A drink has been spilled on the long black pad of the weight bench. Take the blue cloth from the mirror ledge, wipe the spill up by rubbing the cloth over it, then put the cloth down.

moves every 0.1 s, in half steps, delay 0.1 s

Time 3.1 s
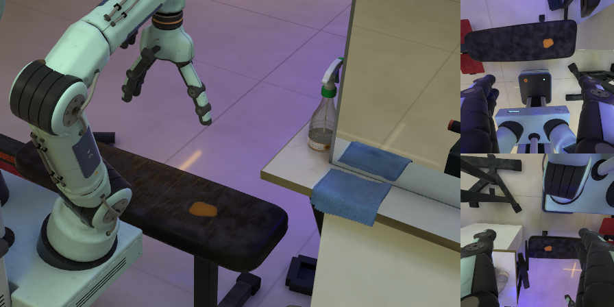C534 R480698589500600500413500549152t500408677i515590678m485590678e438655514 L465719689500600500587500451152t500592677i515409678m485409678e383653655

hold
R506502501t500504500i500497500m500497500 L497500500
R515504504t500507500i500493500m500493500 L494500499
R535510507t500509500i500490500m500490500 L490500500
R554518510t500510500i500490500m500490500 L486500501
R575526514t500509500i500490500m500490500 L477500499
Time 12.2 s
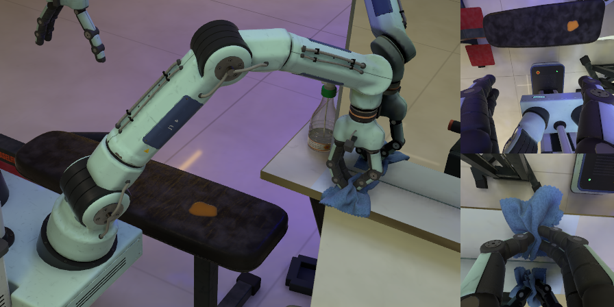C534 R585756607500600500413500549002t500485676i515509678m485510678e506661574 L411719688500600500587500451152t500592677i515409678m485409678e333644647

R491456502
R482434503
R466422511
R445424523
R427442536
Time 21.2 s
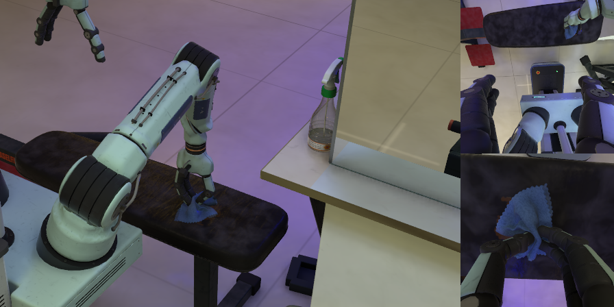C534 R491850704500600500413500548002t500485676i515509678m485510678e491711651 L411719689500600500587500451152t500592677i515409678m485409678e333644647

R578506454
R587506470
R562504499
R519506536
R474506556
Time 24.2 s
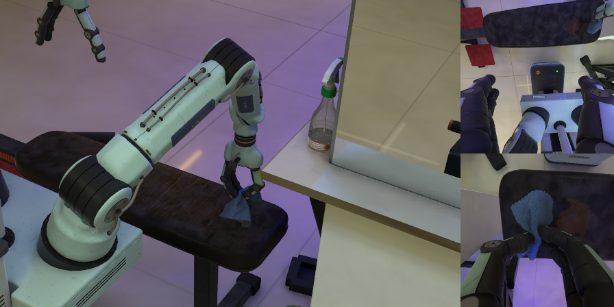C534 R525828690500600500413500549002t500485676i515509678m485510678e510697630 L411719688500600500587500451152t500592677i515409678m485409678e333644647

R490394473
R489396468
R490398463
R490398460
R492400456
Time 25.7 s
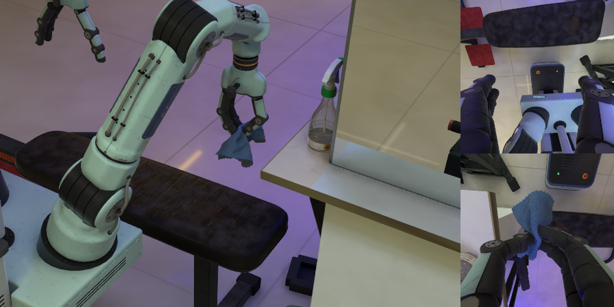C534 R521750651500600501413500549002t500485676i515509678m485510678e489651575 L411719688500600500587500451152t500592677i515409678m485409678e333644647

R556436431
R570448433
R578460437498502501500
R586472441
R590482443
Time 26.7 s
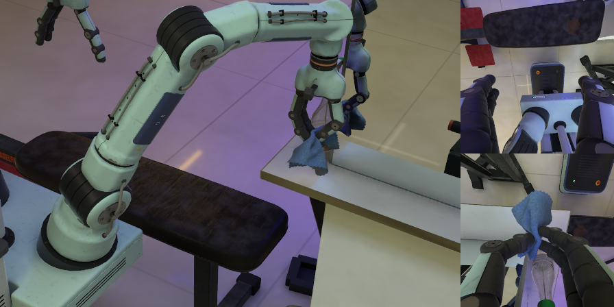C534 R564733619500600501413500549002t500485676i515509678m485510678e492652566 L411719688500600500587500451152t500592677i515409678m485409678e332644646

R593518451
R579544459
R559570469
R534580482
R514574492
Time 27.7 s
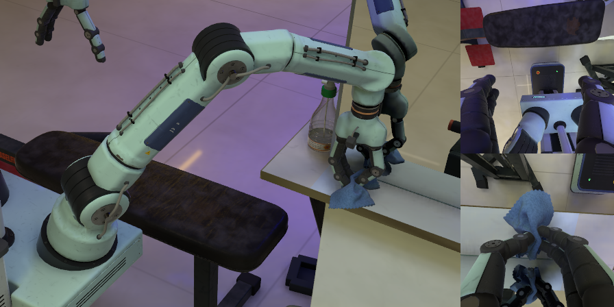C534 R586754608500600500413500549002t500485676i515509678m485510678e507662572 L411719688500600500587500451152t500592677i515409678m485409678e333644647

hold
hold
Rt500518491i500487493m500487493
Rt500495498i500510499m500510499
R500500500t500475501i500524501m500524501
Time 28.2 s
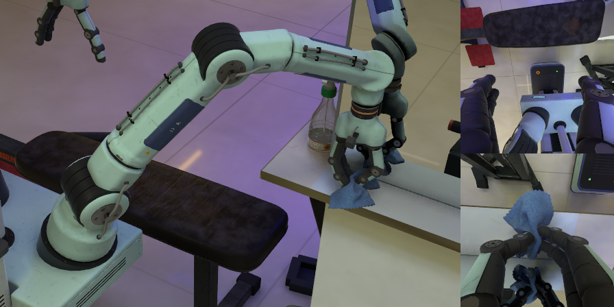C534 R585754608501600500413500549003t500484676i515510678m485511678e507662572 L411719688500600500587500451152t500592677i515409678m485409678e333644647

Rt500470502i500533501m500528501
Rt500474501i500528500m500526500
Rt500489500i500515499m500514499
Rt500498500i500504500m500506500
hold
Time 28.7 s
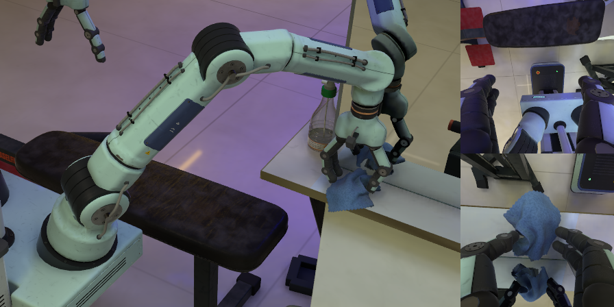C534 R586754608501600500413500549067t500453676i515544678m485543678e507662572 L411719688500600500587500451152t500592677i515409678m485409678e333644647

hold
R500498500
R500496500
R500496500
R500494500
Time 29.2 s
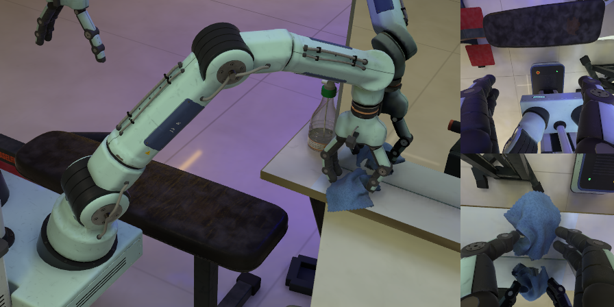C534 R586754608501600500413500549066t500455677i515543678m485544678e507662572 L411719688500600500587500451152t500592677i515409678m485409678e333644647

R500494500
R498490501
R498486501
R500474500
R500462500
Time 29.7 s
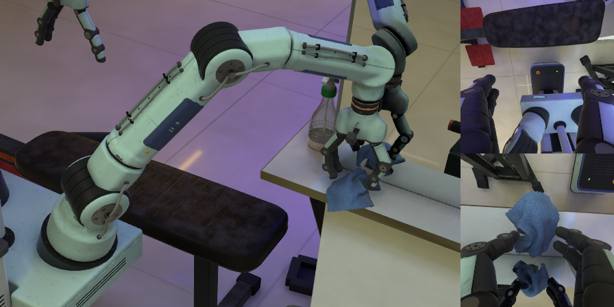C534 R585751608501600500413500549066t500455677i515543678m485544678e506661572 L411719688500600500587500451152t500592677i515409678m485409678e333644647

R498444497
R496430491
R490422480
R482420469
R477426459
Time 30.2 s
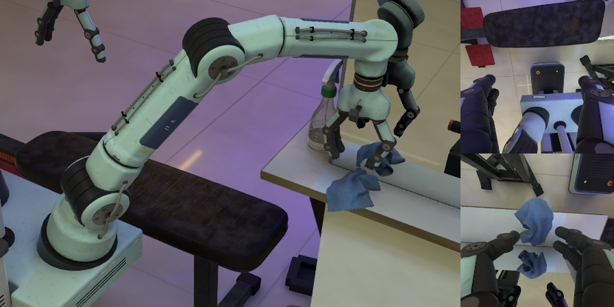C534 R584734605501600501413501549066t500455677i515543678m485543678e503659570 L411719688500600500587500451152t500592677i515409678m485409678e333644647

R474440455
R476456458
R480468463
R485480474
R492488483
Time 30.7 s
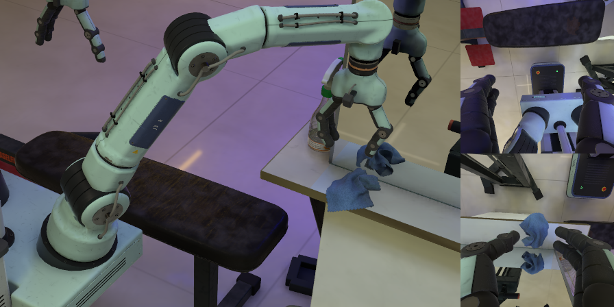C534 R578720594501600501413501549066t500455677i515543678m485543678e494653563 L411719688500600500587500451152t500592677i515409678m485409678e333644647

R497494492
hold
hold
hold
hold
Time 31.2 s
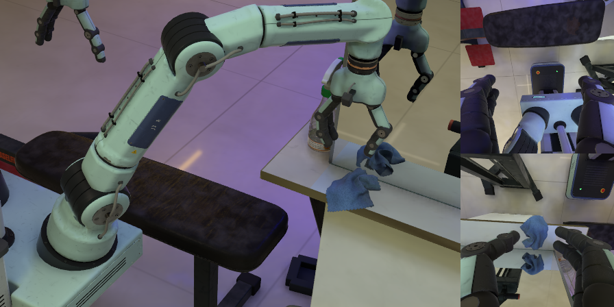C534 R577719593501600500413500549066t500455677i515543678m485543678e493653562 L411719688500600500587500451152t500592677i515409678m485409678e333644647

hold
hold
hold
hold
hold
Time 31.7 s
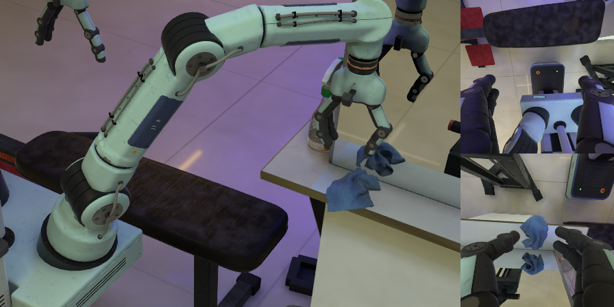C534 R577719593501600500413500549066t500455677i515543678m485543678e493653562 L411719688500600500587500451152t500592677i515409678m485409678e333644647

hold
hold
hold
hold
hold
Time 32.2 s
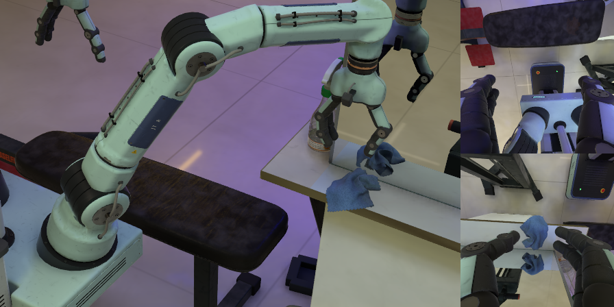C534 R577719593501600500413500549066t500455677i515543678m485543678e493653562 L411719688500600500587500451152t500592677i515409678m485409678e333644647

hold
hold
hold
hold
hold
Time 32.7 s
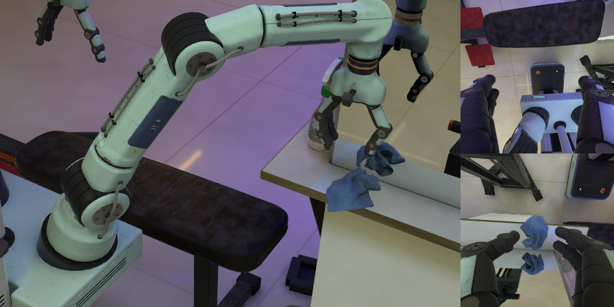C534 R577719593501600500413500549066t500455677i515543678m485543678e493653562 L411719688500600500587500451152t500592677i515409678m485409678e333644647

done
